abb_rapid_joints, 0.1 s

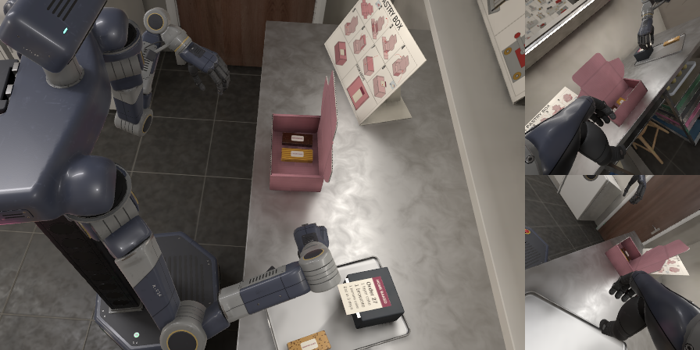R joints 52 51 -56 82 81 -93 -83, 500 -223 124, 21 5 -98, -8 100 3, 48, tips 14 15 124, 21 79 125, 4 79 125, -13 79 121, -28 81 109. L joints 105 16 -42 132 77 -115 -42, 293 298 194, 21 -14 -97, -82 51 -25, 50, tips 15 -15 124, 21 -79 126, 4 -80 125, -12 -80 121, -28 -82 109. Torso joints 639. Base. Camera 315 -644 1130, 8 55 -83, 99 -12 2
T_ROB_R: MoveAbsJ [52.4,51.1,-56.4,81.5,81.3,-92.9,-82.5], vmax, fine, tool0;
T_ROB_R: g_MoveTo 48.4;
T_ROB_R: Set_thumb [14.5,15.4,124.4];
T_ROB_R: Set_index [20.9,78.8,125.4];
T_ROB_R: Set_middle [3.7,78.8,124.9];
T_ROB_R: Set_ring [-12.7,79.1,121.2];
T_ROB_R: Set_little [-27.8,81.3,109.4];
T_ROB_L: MoveAbsJ [104.8,15.6,-41.7,131.8,76.6,-115.3,-42.0], vmax, fine, tool0;
T_ROB_L: g_MoveTo 49.8;
T_ROB_L: Set_thumb [15.3,-14.7,124.4];
T_ROB_L: Set_index [21.0,-79.4,125.6];
T_ROB_L: Set_middle [3.8,-79.5,125.2];
T_ROB_L: Set_ring [-12.4,-79.9,121.3];
T_ROB_L: Set_little [-27.7,-81.9,109.1];
Set_torso [638.7];
Set_base [0.0,0.0,0.0];

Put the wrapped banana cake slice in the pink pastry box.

T_ROB_R: MoveAbsJ [56.6,53.9,-55.8,76.1,83.8,-97.7,-91.1], vmax, fine, tool0;
T_ROB_R: g_MoveTo 48.1;
T_ROB_R: Set_thumb [14.5,15.2,124.4];
T_ROB_R: Set_index [20.9,78.5,125.5];
T_ROB_R: Set_middle [3.7,78.7,124.9];
T_ROB_R: Set_ring [-12.7,79.2,121.3];
T_ROB_R: Set_little [-27.8,81.5,109.4];
T_ROB_L: g_MoveTo 49.4;
T_ROB_L: Set_thumb [15.2,-14.8,124.4];
T_ROB_L: Set_middle [3.8,-79.0,125.5];
T_ROB_L: Set_little [-27.4,-81.2,109.1];
Set_base [0.0,0.2,0.0];
